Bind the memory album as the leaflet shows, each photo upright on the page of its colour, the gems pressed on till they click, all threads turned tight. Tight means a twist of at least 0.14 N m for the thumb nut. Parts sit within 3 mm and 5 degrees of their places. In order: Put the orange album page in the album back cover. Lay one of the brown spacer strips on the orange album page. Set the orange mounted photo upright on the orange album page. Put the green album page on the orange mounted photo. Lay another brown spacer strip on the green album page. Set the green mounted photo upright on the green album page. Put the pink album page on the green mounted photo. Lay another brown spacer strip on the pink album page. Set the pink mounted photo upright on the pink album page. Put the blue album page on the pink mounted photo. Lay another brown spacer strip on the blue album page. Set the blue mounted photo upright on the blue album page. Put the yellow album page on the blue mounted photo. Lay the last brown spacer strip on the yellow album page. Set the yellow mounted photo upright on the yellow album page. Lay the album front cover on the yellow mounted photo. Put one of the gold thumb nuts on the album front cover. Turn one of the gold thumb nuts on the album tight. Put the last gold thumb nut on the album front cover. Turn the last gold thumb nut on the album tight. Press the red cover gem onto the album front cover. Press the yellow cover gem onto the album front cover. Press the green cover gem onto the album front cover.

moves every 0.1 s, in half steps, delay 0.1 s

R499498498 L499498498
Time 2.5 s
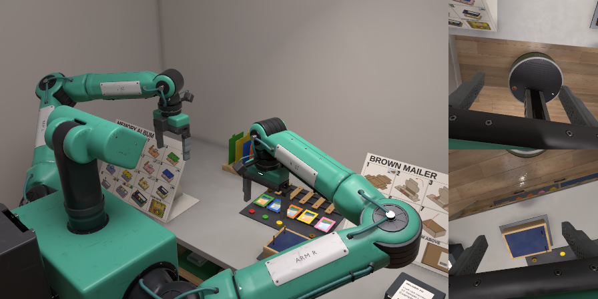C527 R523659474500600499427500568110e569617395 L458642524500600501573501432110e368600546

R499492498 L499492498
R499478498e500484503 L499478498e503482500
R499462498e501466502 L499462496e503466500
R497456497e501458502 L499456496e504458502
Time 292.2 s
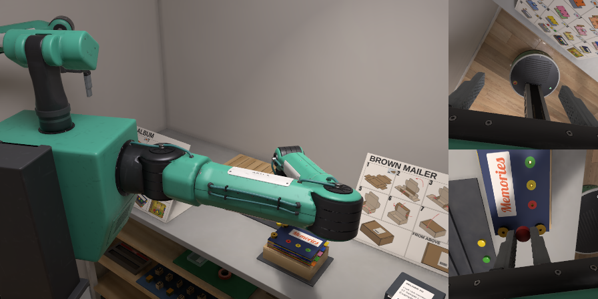C527 R544694505500600499444500417021e550621415 L369613578499600500597501478110e280573552

R507512479e494498485
R501510492e500502500
hold
hold
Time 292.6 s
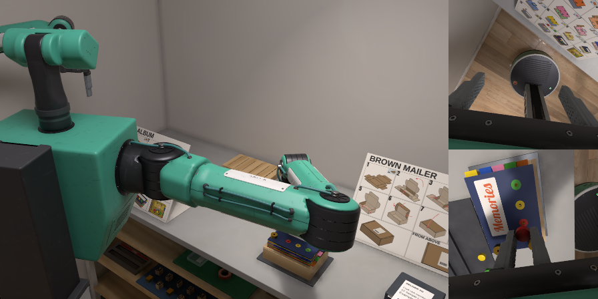C527 R546696499500600499438499422021e547620409 L369613578499600500597501478110e280572552

hold
hold
hold
hold
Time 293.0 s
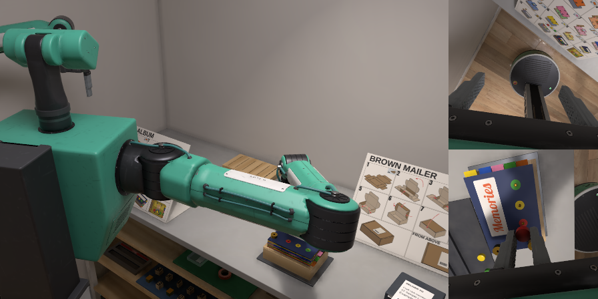C527 R546696499500600499438499422021e547620409 L369613578499600500597501477110e280572552

hold
R498508500
R498520500
R496532501
R494538501
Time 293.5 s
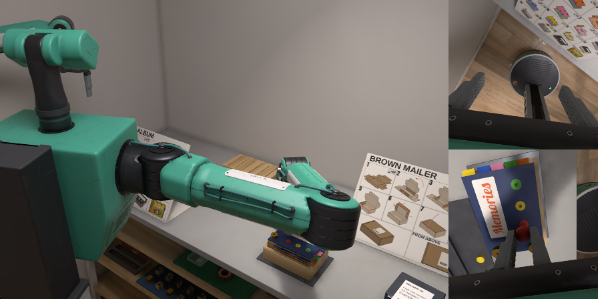C527 R546699500500600499438499421021e547620410 L369613578499600500597501478110e280572552

R496532501
R496524499
R498514498
R498510498
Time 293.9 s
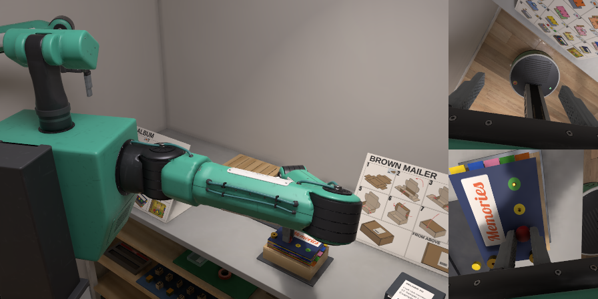C527 R546706500500600499438499422021e549620413 L369613578499600500597501478110e280572552

R498508500
R498510500
R498512498
R498514498
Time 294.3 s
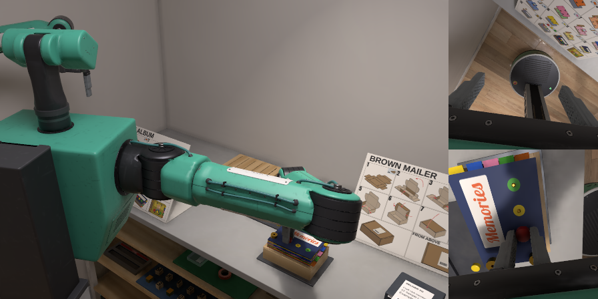C527 R546707500501600499438500422021e549620413 L369613578499600500597501477110e280572552

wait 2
R498510500
R498508500
R500506500500500500500
R500502498
R500500498
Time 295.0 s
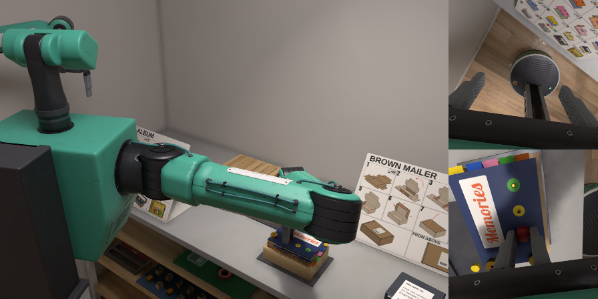C527 R546707500501600499438500422021e549620413 L369613578499600500597501478110e280572552

R500498500500500500510
hold
hold
hold
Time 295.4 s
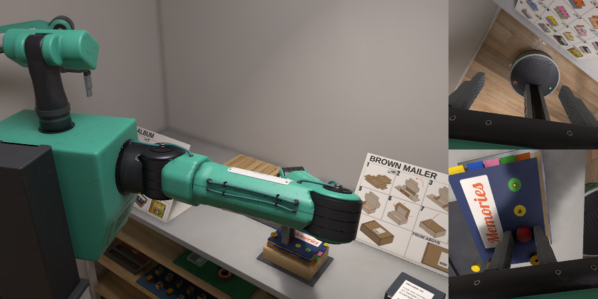C527 R546707500501600499438500421031e549620413 L369613578499600500597501478110e280572552

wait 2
R496486501
R495474509500500498507
R495464531
R493460558502500500500
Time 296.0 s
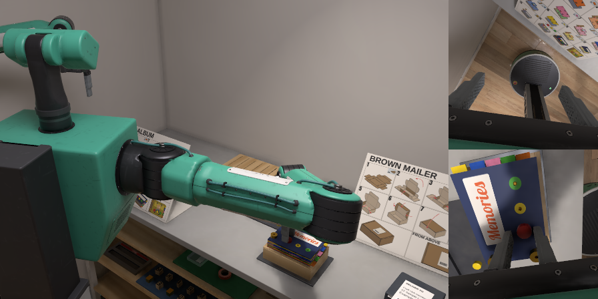C527 R546704501501600499438500422038e549619413 L369613578499600500597501478110e280572552

R491470582
R489486599
R490504605
R494520602
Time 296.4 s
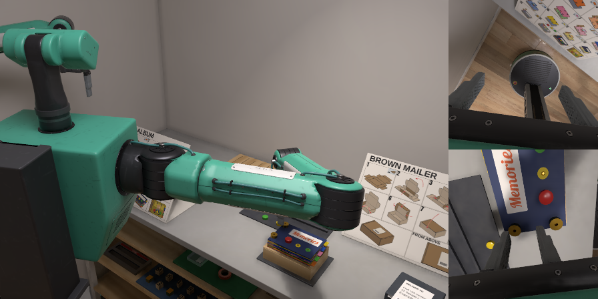C527 R544699517501600500438500422038e555621428 L369613578499600500597501478110e280572552

R501538595502500502500
R506552586e515508605
R509560567e509508592
R508560551e503510572
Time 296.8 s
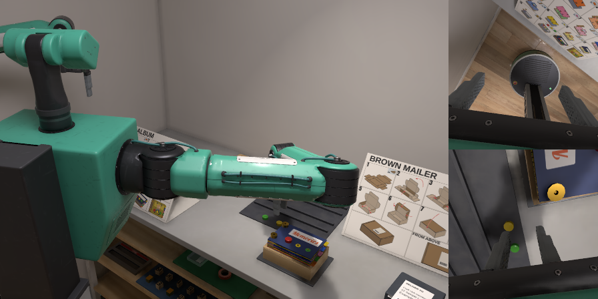C527 R544707538500600500438500422038e559623451 L369613578499600500597501477110e280572552

R507546529502498500500e501510544
R504528512
R500512502
hold
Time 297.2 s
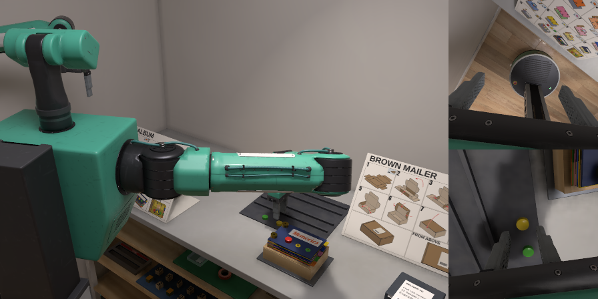C527 R546717546500600500439500421038e560624462 L369613578499600500597501477110e280572552

hold
hold
R500508498500500500496
R500518498
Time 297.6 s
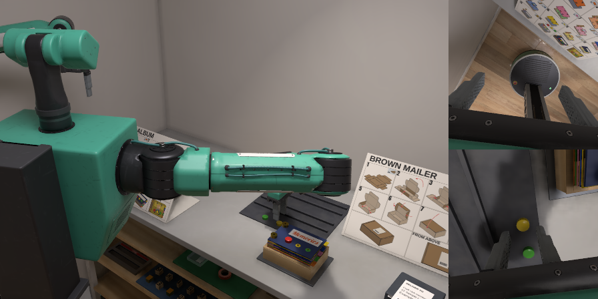C527 R546718546500600500439500421038e560625462 L369613578499600500597501478110e280572552

R500528498
R498532500
R498526498
R498514500
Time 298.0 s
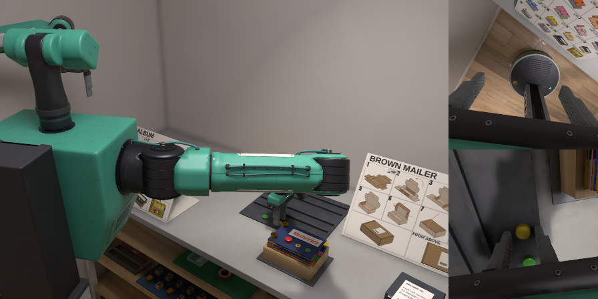C527 R546725546500600500439500421034e560626464 L369613578499600500597501478110e280572552

R500506498
R498500498
hold
R498496498500500498466
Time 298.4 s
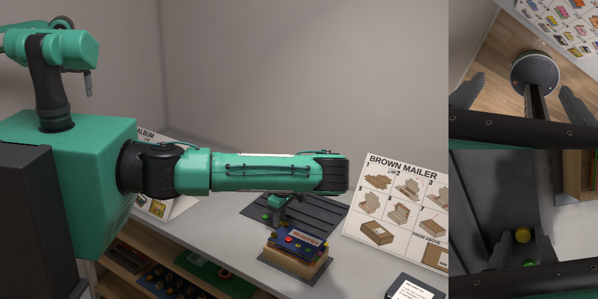C527 R546726546500600500439500421034e559627465 L369613578499600500597501478110e280572552

hold
hold
hold
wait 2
R500486498
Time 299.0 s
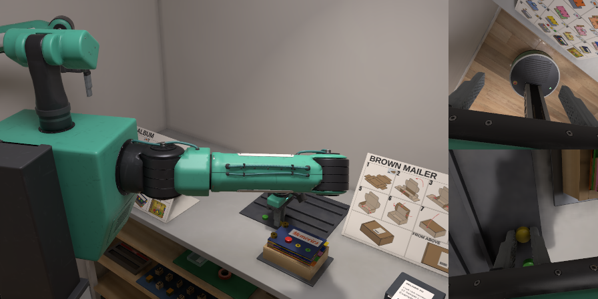C527 R546726546501600500439500421021e559627465 L369613578499600500597501478110e280572552

R499472496
R502450486
R504432475
R506418461
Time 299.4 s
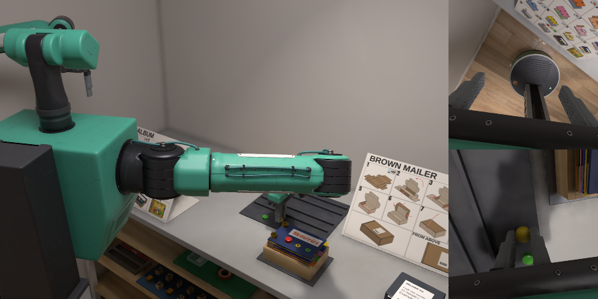C527 R546719544501600500439500421021e560625462 L369613578499600500597501478110e280572552

R508416446
R508422434
R508430424498502502500
R509440418
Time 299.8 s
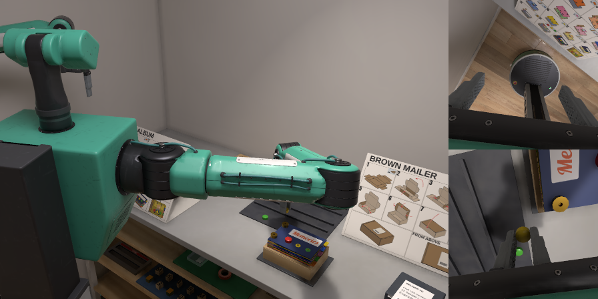C527 R548702532501600500439501421021e559622445 L369613578499600500597501478110e280572552

R508448412
R507462404
R507474402e462506403 Le500500502
R505490404
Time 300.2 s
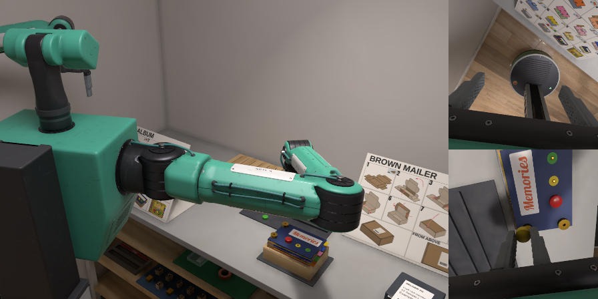C527 R551692513500600500438500421021e554621424 L369613578499600500597501478110e280572552

R504504408
R503516429
R501520453
R498518476
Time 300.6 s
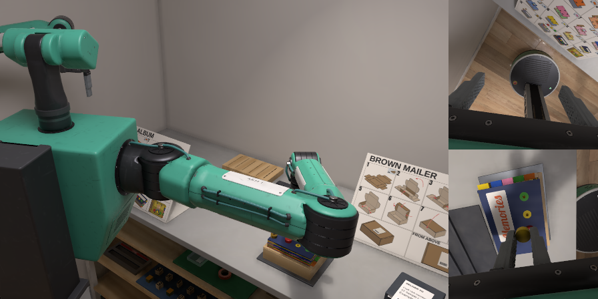C527 R552694496500600500438500422021e545621406 L369613578499600500597501478110e280572552

R499512492
hold
hold
R498498498
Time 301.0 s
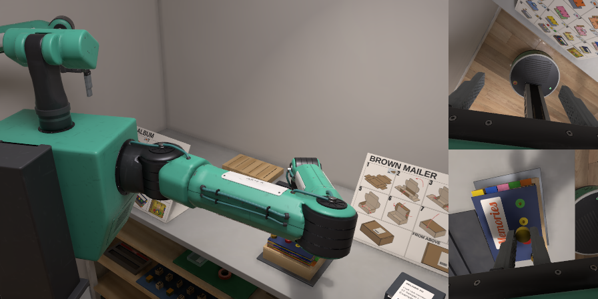C527 R552696495500600500438499421021e544621404 L369613578499600500597501477110e280572552

hold
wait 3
R498508498e501504504
R498518498e503506506
R498530498e506502511
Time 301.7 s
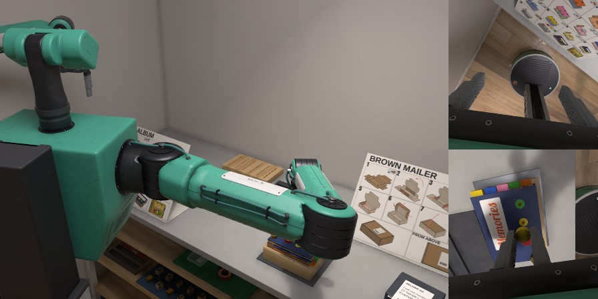C527 R552698494500600500438499422021e544621405 L369613578499600500597501478110e280572552

R498538498e506498511
R498534498e506500511
R498524498
R500514498
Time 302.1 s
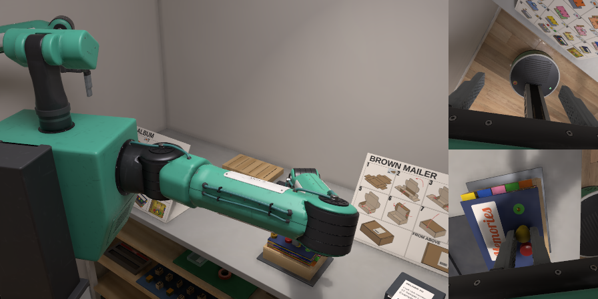C527 R552705494500600500438499422021e545621406 L369613578499600500597501477110e280572552

R498512498
R498508498
R498510498
R498512498500500500500
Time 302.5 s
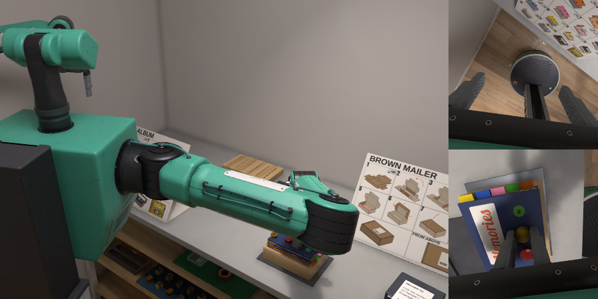C527 R552707494500600500438500421021e546621407 L369613578499600500597501478110e280572552

R498514498
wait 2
R498510498
R498508498
R498506498
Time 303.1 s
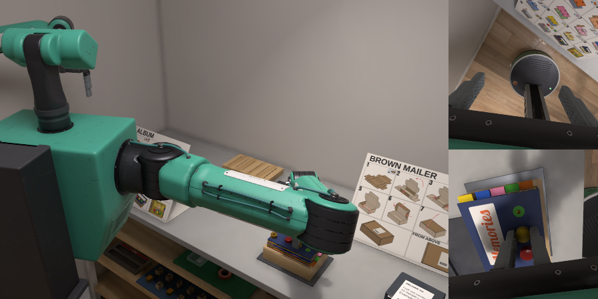C527 R552707494500600500438500421021e546621407 L369613578499600500597501478110e280572552

R498502498
R498500498
R498498498500500498510
hold
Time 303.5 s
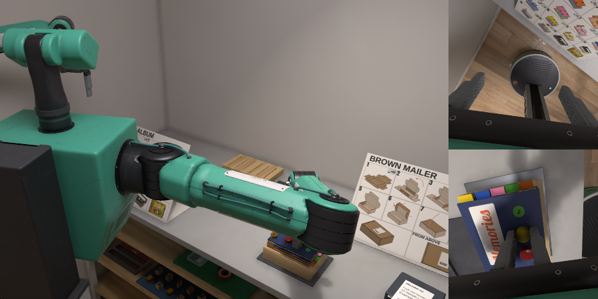C527 R552707494500600499438500421021e546621407 L369613578499600500597501478110e280572552

hold
hold
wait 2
R498486502
R495476507500498500507
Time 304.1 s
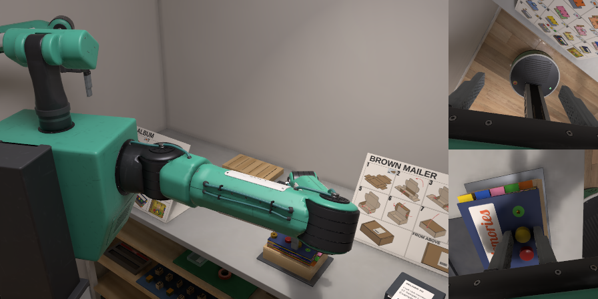C527 R552707494501600499438500421031e546621407 L369613578499600500597501478110e280572552

R488466524500494500500
R481462548500490500500
R474468569500488500500
R471480584500484500500
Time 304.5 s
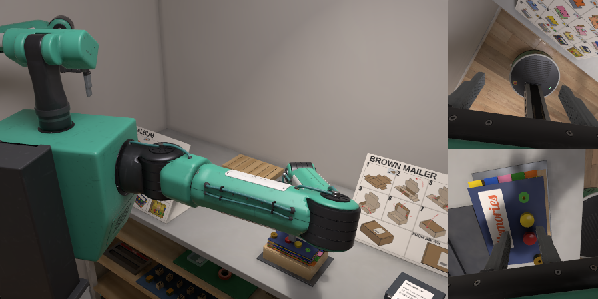C527 R550701500501600499441500419038e548621411 L369613578499600500597501478110e280572552

R470492592500482500500
R470500594500482500500
R470508592502482500500
R470516592502482500500
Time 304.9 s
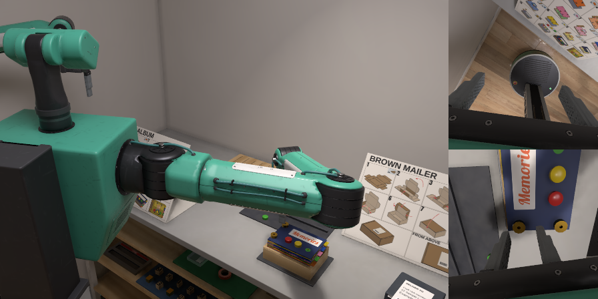C527 R544699519501600499452499412038e556621430 L369613578499600500597501477110e280572552

R472524590500480500500
R473530587500476500500e515504609
R475538585502474500500e508502604
R478542580502474500500
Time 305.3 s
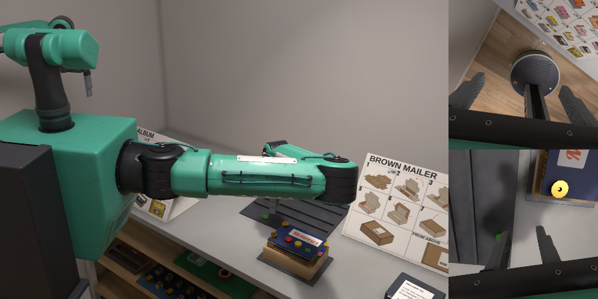C527 R538704538501600499466499406038e560622453 L369613578499600500597501477110e280572552

R482546568502476500500
R484546551502480500500
R491536530502486500500
R496522511
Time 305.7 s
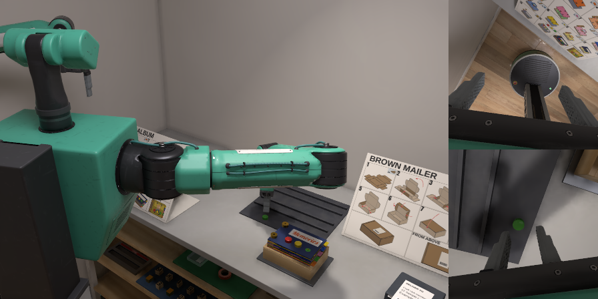C527 R534715553500600500483500401038e559624471 L369613578499600500597501477110e280572552

R498508500
R498502498
hold
hold
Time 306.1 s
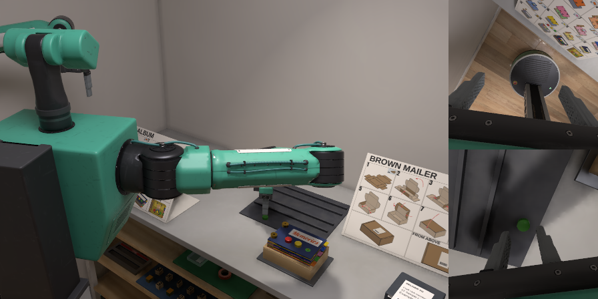C527 R534718555500600500486500401038e559626473 L369613578499600500597501478110e280572552

R498508498500500500496
R498518498
R500528498
R500532498
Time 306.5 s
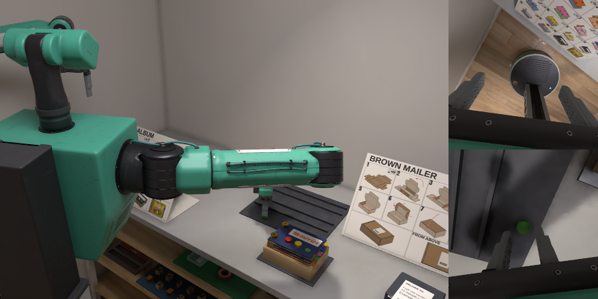C527 R534721555500600500486500401034e558626474 L369613578499600500597501478110e280572552

R498526498
R498514498
R498504498
hold
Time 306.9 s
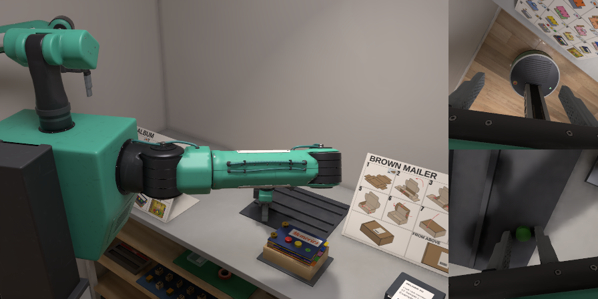C527 R534726555500600500486500401034e558628476 L369613578499600500597501478110e280572552

hold
R500498498500498500466
hold
hold
hold
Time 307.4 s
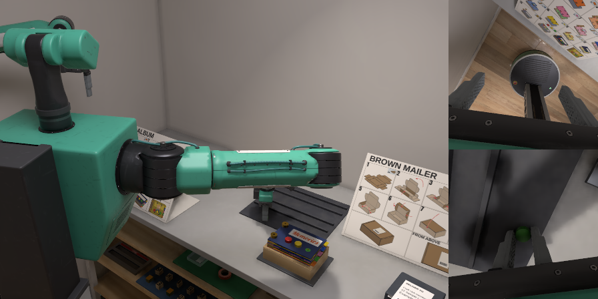C527 R534726555500600500487500401021e558628476 L369613578499600500597501478110e280572552

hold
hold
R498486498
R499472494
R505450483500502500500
